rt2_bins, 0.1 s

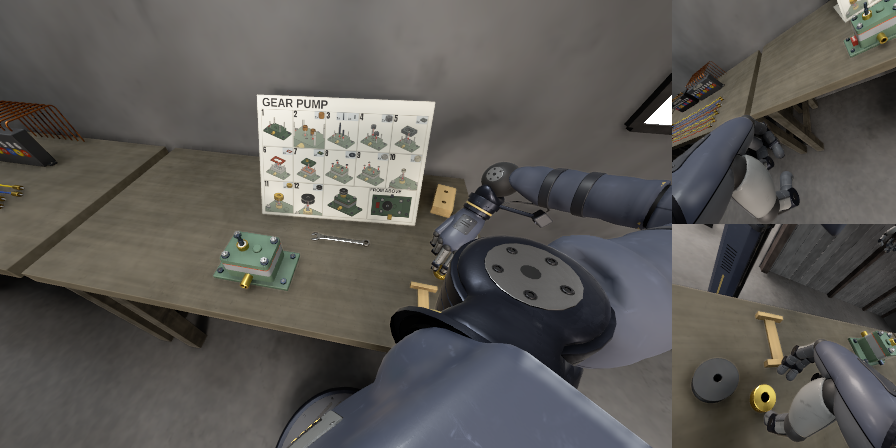R 163 -479 918, 0 0 -100, 3 100 0, 48, tips 15 15 124, 24 78 125, 6 79 126, -10 40 66, -22 39 59. L 400 399 1100, 0 0 -100, -87 50 0, 9, tips 18 -30 107, 18 -64 108, 6 -43 74, -10 -40 66, -22 -39 60. Base. Head -42 48. Camera 108 -53 1421, 50 -45 -74, -67 -74 0

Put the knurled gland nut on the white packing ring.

0 128 128 126 128 128 128 127 128 128 128 128 128 128 128 128 128 128 128 128 128 128 128 128 128 128 128 128 128 231 128 128 128 128 128 128 128 128 128 128 128 128 128 128 128 128 128 128 128 128
